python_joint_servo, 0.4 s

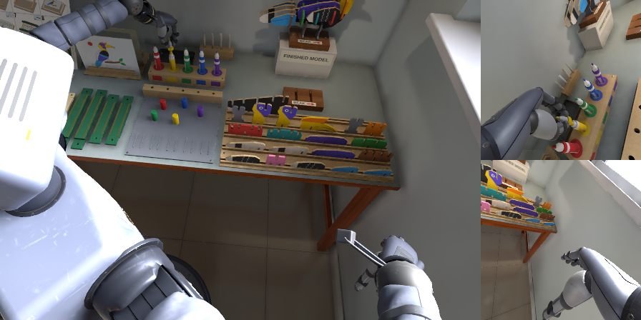R joints 2 127 -25 123 87 -20 39, 436 -427 994, 0 0 -100, 100 0 0, 96, tips 15 -12 123, 21 106 124, 4 106 125, -13 107 122, -28 104 102. L joints 58 64 -50 76 66 -58 12, 634 497 935, 4 2 -100, -100 -8 -4, 6, tips 15 -36 125, 24 -56 125, 6 -58 126, -10 -43 56, -22 -42 51. Torso joints 672. Base. Camera 79 -320 1649, 44 34 -83, 69 -72 6
right.servo_j([0.038, 2.217, -0.445, 2.148, 1.514, -0.354, 0.678])
right.gripper.move(0.096)
right.move_thumb(0.015, -0.012, 0.123)
right.move_index(0.021, 0.106, 0.124)
right.move_middle(0.004, 0.106, 0.125)
right.move_ring(-0.013, 0.107, 0.122)
right.move_little(-0.028, 0.104, 0.102)
left.servo_j([1.008, 1.115, -0.879, 1.319, 1.148, -1.004, 0.213])
left.gripper.move(0.006)
left.move_thumb(0.015, -0.036, 0.125)
left.move_index(0.024, -0.056, 0.125)
left.move_middle(0.006, -0.058, 0.126)
left.move_ring(-0.010, -0.043, 0.056)
left.move_little(-0.022, -0.042, 0.051)
torso.move(0.672)
base.move(0.000, 0.000, 0.000)

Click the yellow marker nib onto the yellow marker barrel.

right.servo_j([0.038, 2.217, -0.444, 2.149, 1.512, -0.354, 0.681])
left.servo_j([1.008, 1.107, -0.907, 1.358, 1.041, -1.020, 0.269])
left.gripper.move(0.000)
left.move_thumb(0.017, -0.062, 0.114)
left.move_index(0.021, -0.044, 0.120)
left.move_middle(0.005, -0.044, 0.119)
left.move_ring(-0.010, -0.042, 0.056)
left.move_little(-0.022, -0.042, 0.052)
